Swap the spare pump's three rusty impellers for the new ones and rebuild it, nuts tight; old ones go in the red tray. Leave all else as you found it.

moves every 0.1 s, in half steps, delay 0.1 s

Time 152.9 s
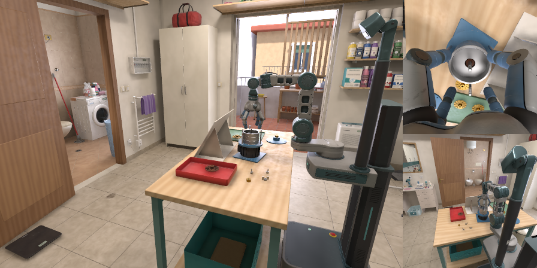C518 R578596597500600500434500575104t500437658i560500658m500560658r440500658e645526571

R500520500500498500500
R500516500
R498516500
R500522500
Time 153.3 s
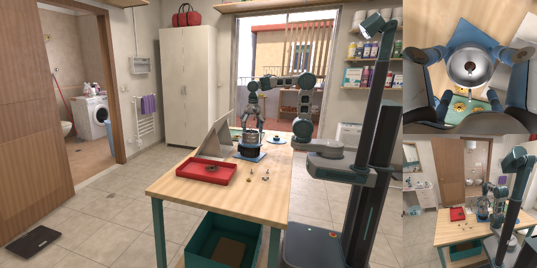C518 R578600597500600500433500574115t500432658i567500657m500567658r433500657e645526572

R500528500
R500528500
R500524500
hold
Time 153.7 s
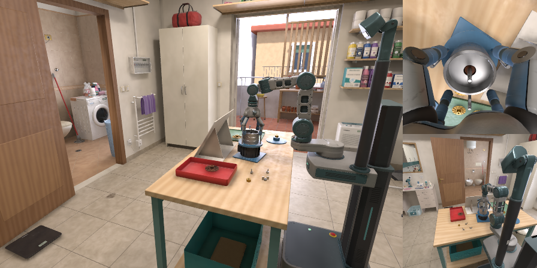C518 R578605597500600500433500574116t500432658i568500657m500567658r433500657e644526572

R500504500
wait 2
Rt500504500i495500500m500496500r505500500
hold
Rt500504500i495500500r505500500
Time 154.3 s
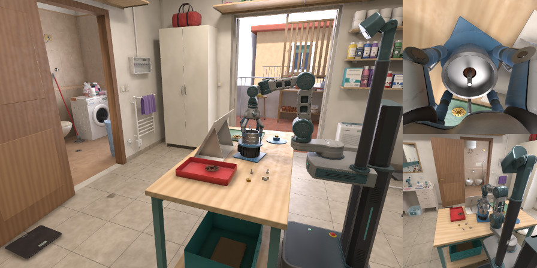C518 R578607596500600500433500574115t500433658i567500657m500566658r433500657e644526572

Rt500504500i495500500m500496500r505500500
Rt500504500i495500500m500496500r505500500
Rt500504500i495500500m500496500r505500500
Rt500504500i495500500m500496500r505500500
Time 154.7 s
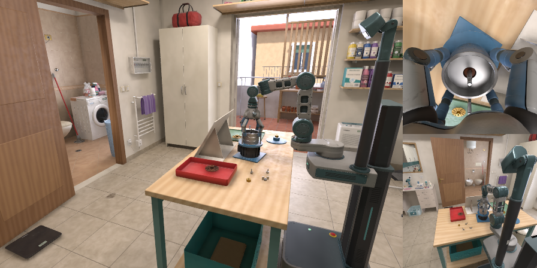C518 R578607596500600500433500574104t500438658i561500657m500562658r440500657e644526572

Rt500505500i499500500m500495500r500500501
Rt500499500r499500500
Rt500508499i487500499m500488499r513500499
Rt500517497i473500495m500474495r528500495
Rt500525495i462500491m500464491r539500491
R502496500m500464491
R502476500
R500452500
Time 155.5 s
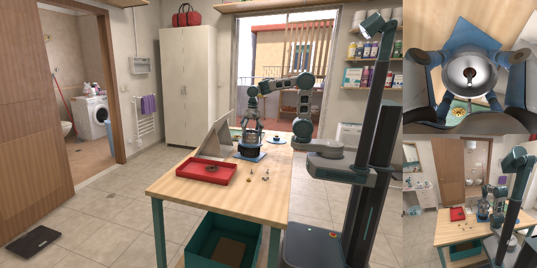C518 R578607596500600500433500574096t500443657i557500657m500557658r442500658e644526572

R498428500
R500416502
R514432509
R529460520
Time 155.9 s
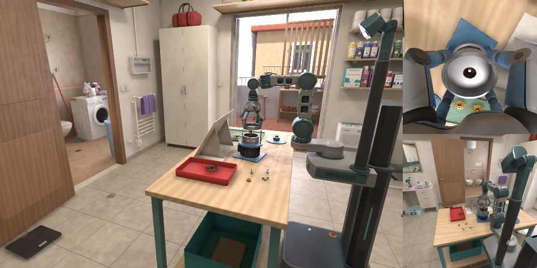C518 R578593597500600500433500574096t500443657i557500657m500557658r442500658e646526571

R554482539
R576492557
R591508566
R595524569
